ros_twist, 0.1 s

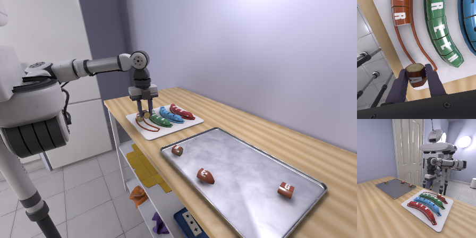R 573 193 83, 0 0 -100, 100 -9 0, 32. Base. Camera 326 -458 379, 49 76 -43, 84 -55 -2

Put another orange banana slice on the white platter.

twist: {linear: {x: -0.004, y: 0.156, z: -0.037}, angular: {x: 0.00, y: 0.00, z: 0.00}}
gripper: {position: 0.032}
cmd_vel: {linear: {x: 0.000, y: 0.000}, angular: {z: 0.00}}
